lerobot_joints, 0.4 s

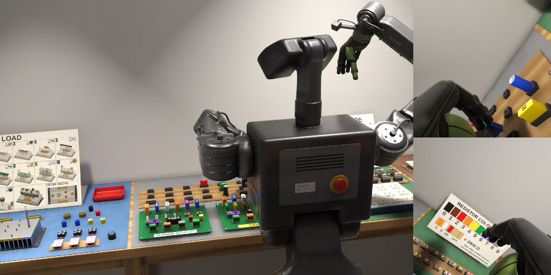R joints 132 58 -81 99 -85 102 -138, 424 -285 469, 0 1 -100, 100 0 0, 96, tips 15 -12 123, 21 106 124, 4 106 125, -13 107 122, -28 104 102. L joints 91 0 -124 91 36 -99 107, 536 46 56, 33 48 -81, -91 -8 -41, 2, tips 14 -40 124, 23 -57 126, 6 -56 125, -10 -43 56, -22 -42 51. Torso joints 446. Base. Camera -997 371 753, 94 -11 -31, -13 -99 -5
{"right_j1.pos": 132.2, "right_j2.pos": 57.5, "right_j3.pos": -81.2, "right_j4.pos": 99.1, "right_j5.pos": -84.9, "right_j6.pos": 102.4, "right_j7.pos": -137.6, "right_grip.pos": 100, "right_thumb_x.pos": 15.0, "right_thumb_y.pos": -12.0, "right_thumb_z.pos": 123.1, "right_index_x.pos": 21.1, "right_index_y.pos": 105.6, "right_index_z.pos": 124.2, "right_middle_x.pos": 4.0, "right_middle_y.pos": 106.3, "right_middle_z.pos": 125.3, "right_ring_x.pos": -12.5, "right_ring_y.pos": 106.7, "right_ring_z.pos": 121.6, "right_little_x.pos": -28.1, "right_little_y.pos": 104.4, "right_little_z.pos": 102.2, "left_j1.pos": 90.7, "left_j2.pos": -0.3, "left_j3.pos": -124.3, "left_j4.pos": 91.3, "left_j5.pos": 36.1, "left_j6.pos": -98.5, "left_j7.pos": 106.7, "left_grip.pos": 2, "left_thumb_x.pos": 14.4, "left_thumb_y.pos": -39.7, "left_thumb_z.pos": 123.8, "left_index_x.pos": 23.5, "left_index_y.pos": -57.0, "left_index_z.pos": 125.8, "left_middle_x.pos": 6.5, "left_middle_y.pos": -55.6, "left_middle_z.pos": 125.1, "left_ring_x.pos": -10.0, "left_ring_y.pos": -43.1, "left_ring_z.pos": 56.0, "left_little_x.pos": -22.0, "left_little_y.pos": -42.2, "left_little_z.pos": 50.8, "t1.pos": 446.5, "forward.pos": 0.0, "left.pos": 0.0, "turn_left.pos": 0.0}

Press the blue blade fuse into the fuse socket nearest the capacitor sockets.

{"right_j1.pos": 132.2, "right_j2.pos": 57.5, "right_j3.pos": -81.3, "right_j4.pos": 99.1, "right_j5.pos": -84.9, "right_j6.pos": 102.4, "right_j7.pos": -137.6, "right_grip.pos": 100, "right_thumb_x.pos": 14.9, "right_thumb_y.pos": -12.0, "right_thumb_z.pos": 123.1, "right_index_x.pos": 21.1, "right_index_y.pos": 105.6, "right_index_z.pos": 124.3, "right_middle_x.pos": 3.9, "right_middle_y.pos": 106.3, "right_middle_z.pos": 125.3, "right_ring_x.pos": -12.6, "right_ring_y.pos": 106.7, "right_ring_z.pos": 121.6, "right_little_x.pos": -28.2, "right_little_y.pos": 104.3, "right_little_z.pos": 102.2, "left_j1.pos": 90.7, "left_j2.pos": 0.0, "left_j3.pos": -124.4, "left_j4.pos": 91.6, "left_j5.pos": 36.0, "left_j6.pos": -98.5, "left_j7.pos": 106.8, "left_grip.pos": 0, "left_thumb_x.pos": 18.8, "left_thumb_y.pos": -60.8, "left_thumb_z.pos": 114.8, "left_index_x.pos": 20.5, "left_index_y.pos": -41.6, "left_index_z.pos": 119.5, "left_middle_x.pos": 5.6, "left_middle_y.pos": -45.8, "left_middle_z.pos": 120.2, "left_ring_x.pos": -10.1, "left_ring_y.pos": -43.3, "left_ring_z.pos": 55.9, "left_little_x.pos": -21.7, "left_little_y.pos": -42.2, "left_little_z.pos": 50.7, "t1.pos": 446.5, "forward.pos": 0.0, "left.pos": -0.1, "turn_left.pos": 0.0}
